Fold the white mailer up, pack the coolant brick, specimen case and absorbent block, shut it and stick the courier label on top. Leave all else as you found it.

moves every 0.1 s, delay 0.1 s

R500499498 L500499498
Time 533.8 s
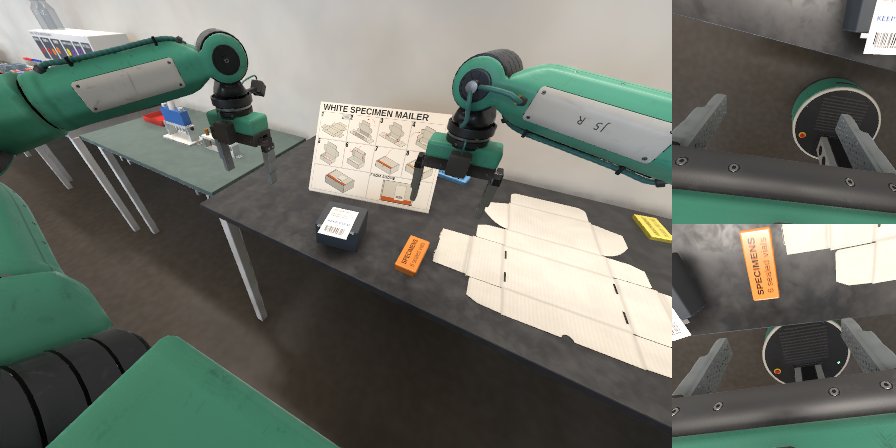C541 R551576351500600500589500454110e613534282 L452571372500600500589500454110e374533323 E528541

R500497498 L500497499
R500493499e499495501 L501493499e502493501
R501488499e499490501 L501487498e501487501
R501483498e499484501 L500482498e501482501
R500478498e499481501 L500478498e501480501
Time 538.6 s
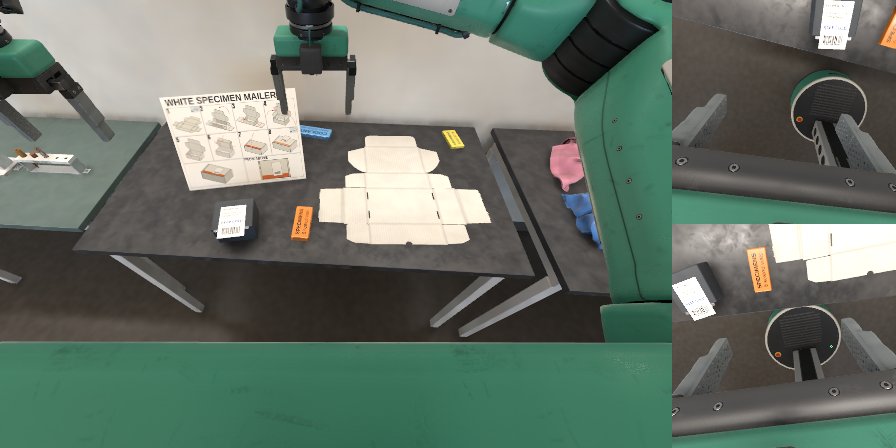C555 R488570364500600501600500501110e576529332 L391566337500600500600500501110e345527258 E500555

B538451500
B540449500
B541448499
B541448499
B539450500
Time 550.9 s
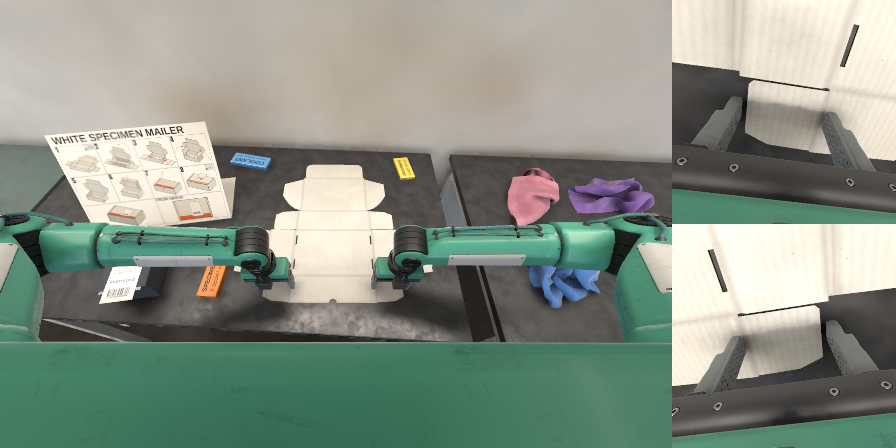C555 R534673318495600500600505501081e626594303 L457673317505600500600495501081e368591297 E500555

R495490499 L505491499
R493485499 L507485499
R491483499 L510483498
R488484499 L512484499
R487484499 L513484499
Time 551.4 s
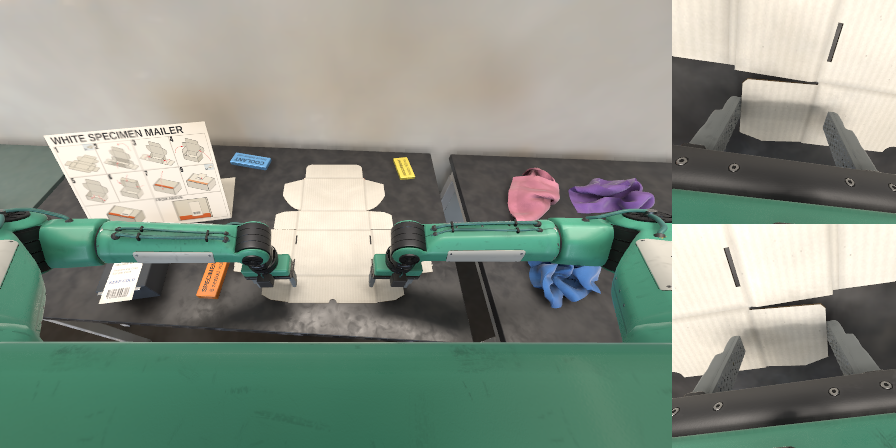C555 R533668318496600500600504501083e625592305 L459669317504600500600496502083e369590298 E500555

R485485499501500503507 L515485499500500497506
R486486499 L514486499
R499486499500499507500e511491495 L502486499500501493500e489490494
R515489499500499510490 L485489499500501490490
R529501498500500513460 L471501498500500487461
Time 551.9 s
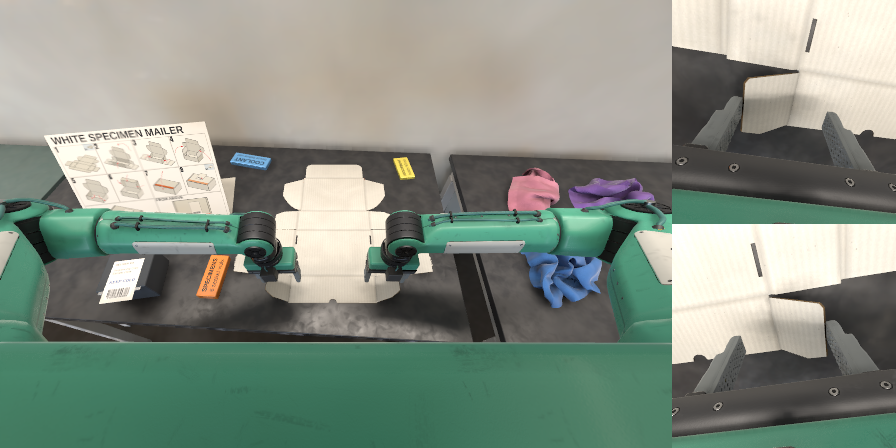C555 R529660318493600500600507501080e624589306 L462660317507600500600493501079e369586300 E500555

R532513497500501514500 L468513498500500486500
R522512498500501510500 L478512499501500491500
R508505500 L492504500
hold
hold
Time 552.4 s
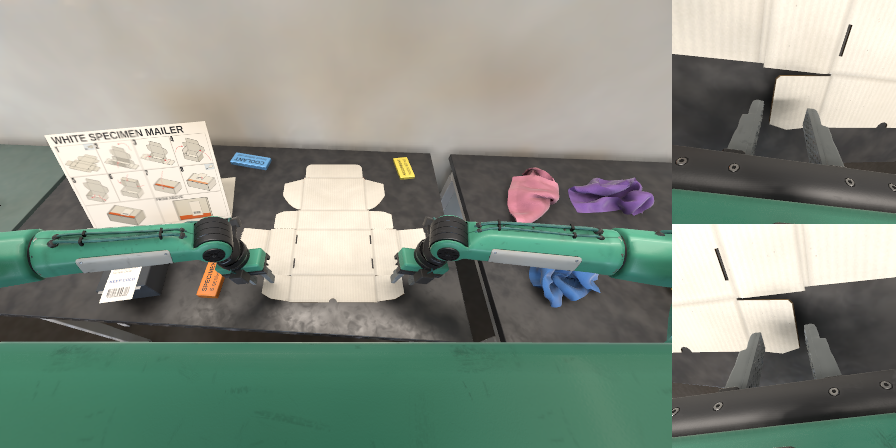C555 R541663319476597500597524501040e640586291 L450663317524597501597476501040e354582284 E500555

hold
L500499498
hold
hold
hold
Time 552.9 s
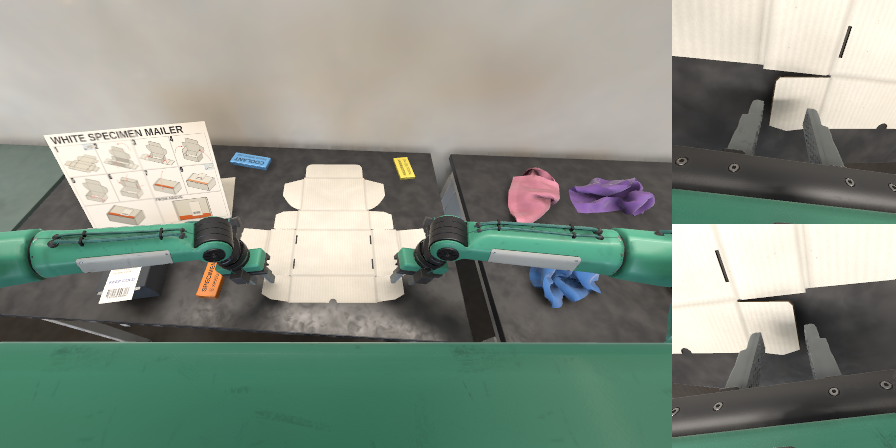C555 R541663318476597500597524501040e640586291 L450663317524597501597476501040e355582284 E500555

hold
R501509499500500503500 L500509498500500497500
R501518498500499505500 L500518498500499494500
R500518498500499505500 L502518498500499495500
R496513499501500503500 L504512499500500497500
R493507500 L507506499
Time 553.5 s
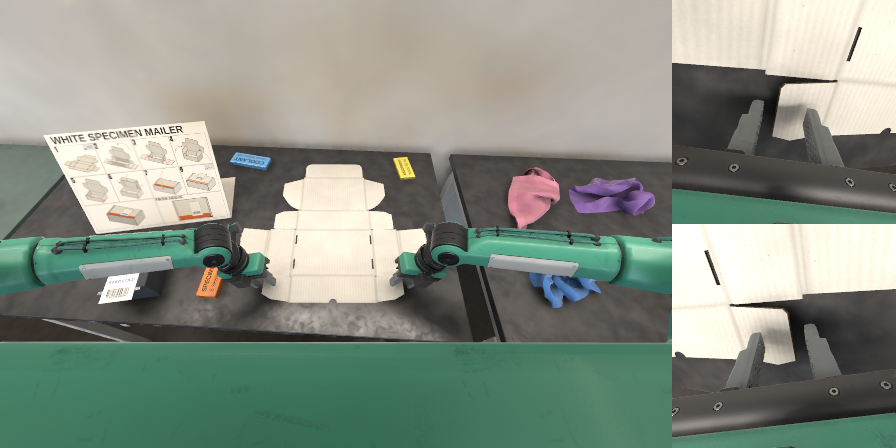C555 R541669318471596499596530502040e641588288 L451669316529596501596471502040e354585282 E500555

R491501500500500501500 L509500500500500498500
R491490500500500504500e500497502 L509491500500500496500
R492482499500500508500e505491497 L507483499500500493500
R492478498500500509500 L508478499500500491500
R490478498500500509500 L511477499500500491500
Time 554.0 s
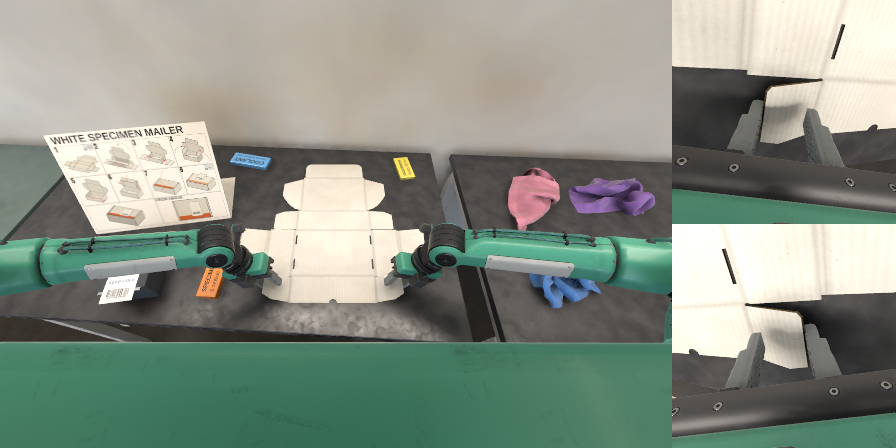C555 R537667318464593499593536502040e641588288 L455668316536593500593464502040e354585281 E500555

R486479499500500509500 L514478499500500491500
R483481500500500507500 L516481500500500493500
R481487500500500504500 L519487500500500496500e505500510
R480492500 L521492499e510504515
R479496500500500499500 L521497499e513507517
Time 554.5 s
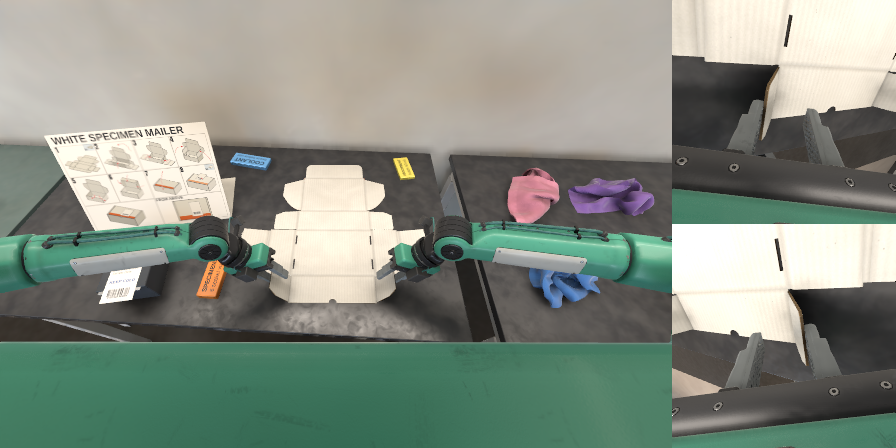C555 R529658318452588499588548502041e641587289 L463658317548588501588452502040e354584282 E500555

R478499499 L522499499500500501500
R478503499501500499500 L522502499
R479506499 L522505499
R479507499500500500500 L521508499
R480509499e483510513 L520509499
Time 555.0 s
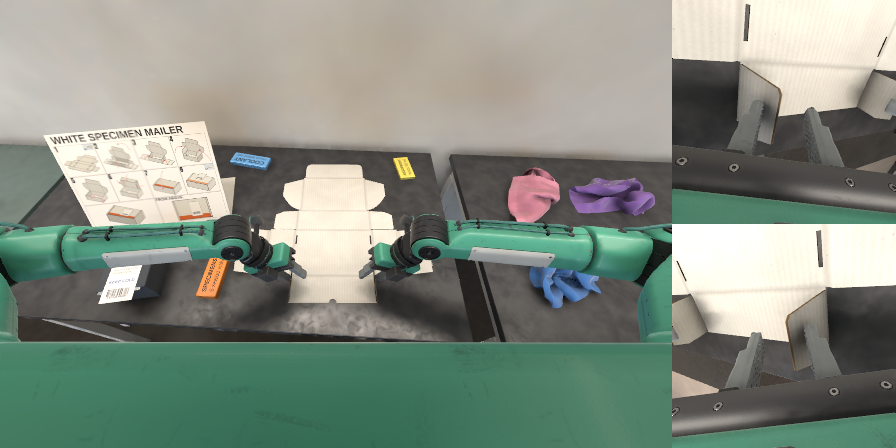C555 R518658318453588500588547502041e633592297 L474658317547588500588453502040e361588290 E500555

R482513499500500501500e485510510 L518512498
R485515498500500502500 L515514499501500499500
R489514498500500503500 L511514499501500498500
R493511498 L508512498500500497500
R496509499 L505509499
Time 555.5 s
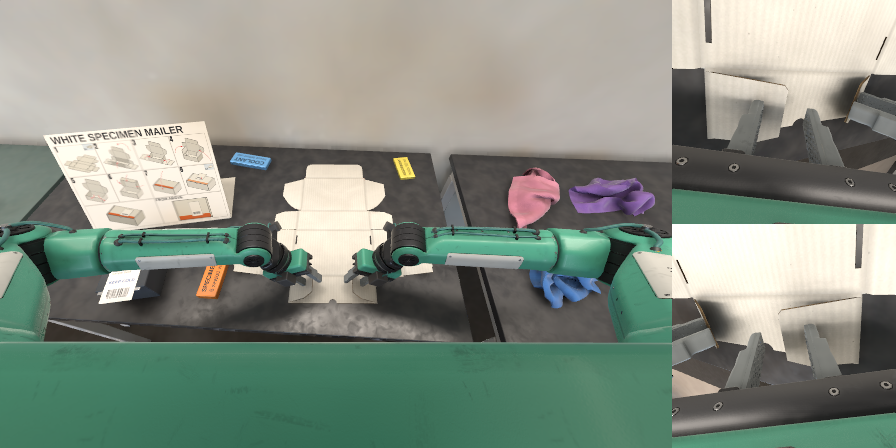C555 R509665317451587499587549501041e625599300 L483665317548587501587452501040e368596295 E500555

R498505499502500500500 L502505499501500500500
R501497499508500496500 L498497498508500505500
R505489498515501491500 L495489497515499510500
R511484498519502487500 L490484497519498513500
R516483498520503485500 L484483498520497515500e504500504
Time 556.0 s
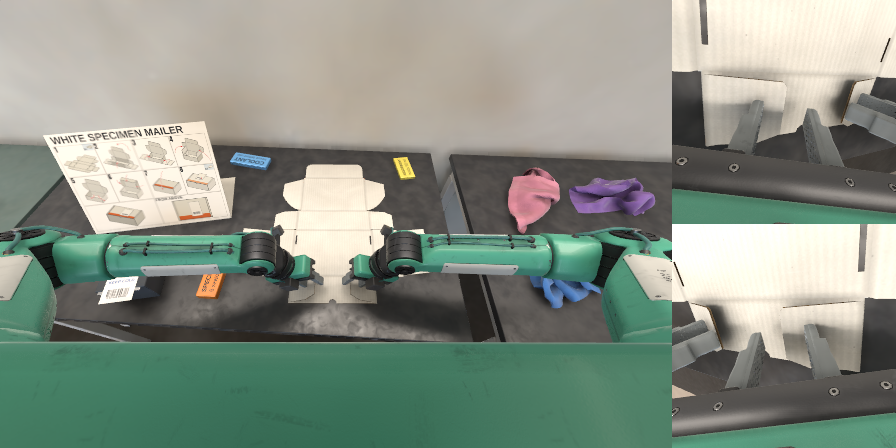C555 R509665317456589510590543506040e624601300 L483665316543590511590457497040e370598294 E500555

R520486499520504484500 L480486500520496515500
R522491500520505484500 L478490501520495515500
R523496500519506486500e492509501 L477496500519493514500
R523501500519506487500e492511499 L478501500519493513500
R519509502520507488500e489516498 L482509501519493511500
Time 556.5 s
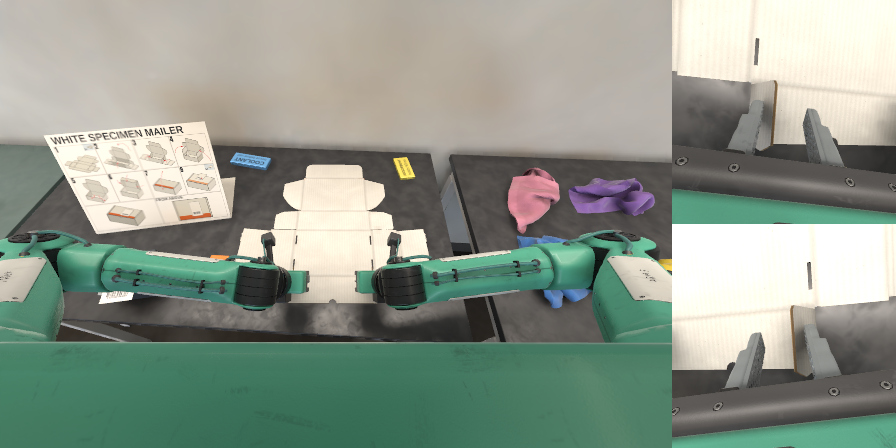C555 R519659317483587546599514509040e621604301 L473659317515587546599486494040e372601295 E500555

R513513503519507490500 L487514502518493509500
R507509501511504495500 L493510502512496506500
R503503500504501498500 L498503500
hold
hold
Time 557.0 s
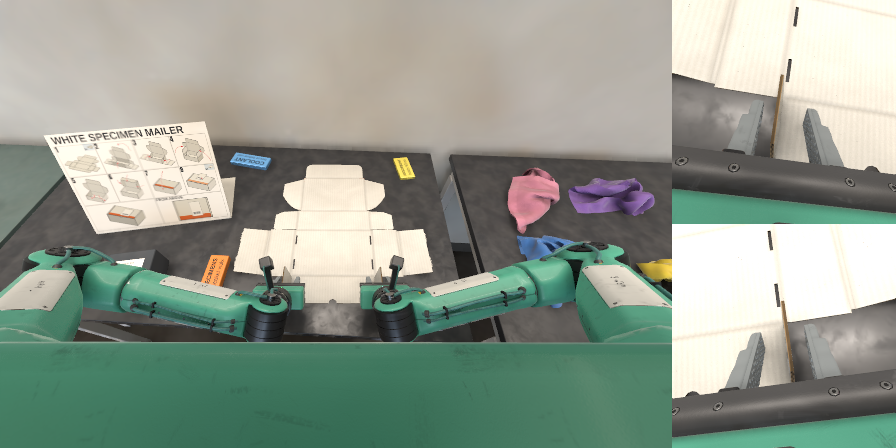C555 R525664319499574567600500502040e616611299 L467664318499574567600500502040e376609292 E500555

R499500497500500500460 L499499498500500500460
R498500496 L498499497
hold
R499499498
hold
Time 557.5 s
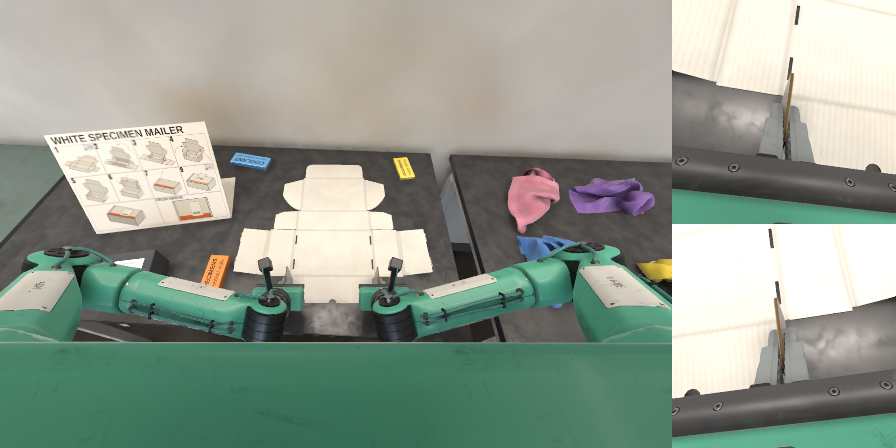C555 R525664318499574567600500502002e616611299 L466664317499574567600500502002e376609292 E500555

R500499499500500500500
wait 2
R501498503490500500500 L500498503490500500500e498488508
R501495506479500500500 L500496507480500500500
R501495509475501500500 L500496509476500500500
R500496509475501500500 L499497509475500501500
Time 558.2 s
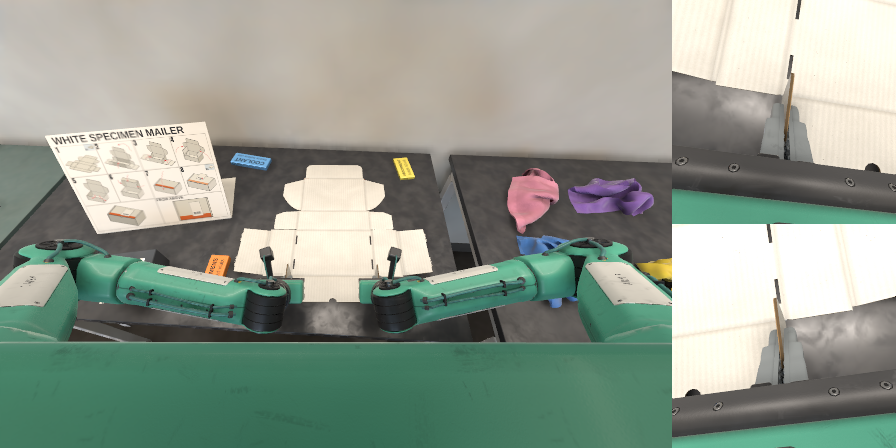C555 R525663320499583556600500501002e617608302 L466663319499583555600500501002e375605295 E500555

R500496509475500500500e501482513 L499498509476500501500e500480514
R501497509475500500500e499483513 L499499509475500500500
R501498509475501500500e496487512 L499500509475500500500
R500499508475501499500 L499501509475500501500
R500500509476501499500 L499502509476500501500
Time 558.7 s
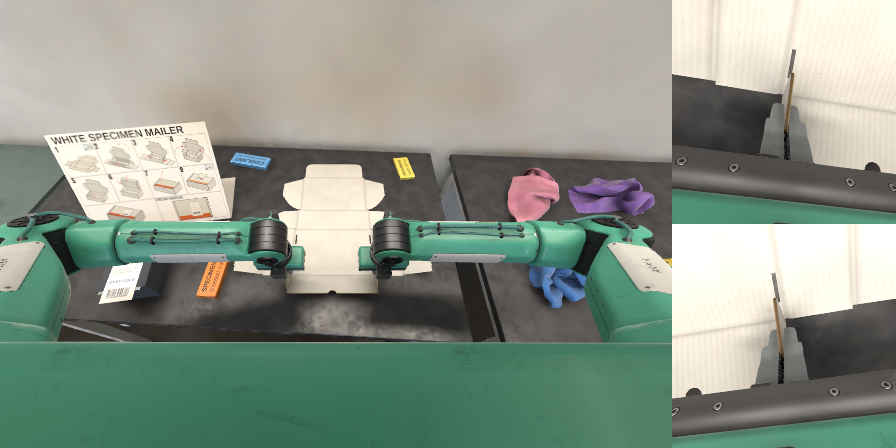C555 R525661325500600508600500501002e616599308 L466661324500600508600500501002e376594303 E500555

R500501509476501500500 L499504509476500501500
R501502509476501500500 L499505509476500501500
R500503509476500499500 L499506509476500501500
R500504508477500499500 L499507508477500500500
R500504507477501500500 L499508507477500500500
